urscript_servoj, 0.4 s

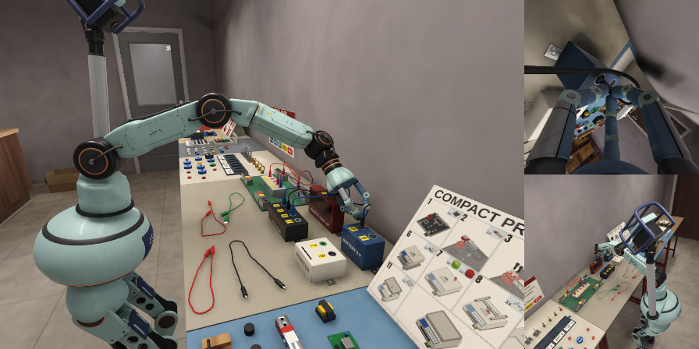R joints 11 57 53 -54 52 95, 699 -303 126, 22 -70 -68, 16 -66 74, 5, tips 0 -14 147, 8 4 145, -8 4 145. Torso joints 287. Base. Camera 236 -915 499, 25 91 -33, 96 -27 -1
servoj([0.1900, 0.9880, 0.9250, -0.9404, 0.9026, 1.6584])
rq_move(246)
set_thumb([0.000, -0.014, 0.147])
set_index([0.008, 0.004, 0.145])
set_middle([-0.008, 0.004, 0.145])
set_torso([0.287])
set_base([0.000, 0.000, 0.0000])

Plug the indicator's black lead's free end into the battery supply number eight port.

servoj([0.2208, 1.0104, 0.8213, -0.7125, 0.9384, 1.4458])
rq_move(255)
set_index([0.000, 0.002, 0.141])
set_middle([0.000, -0.001, 0.140])
set_base([0.000, 0.000, -0.0001])
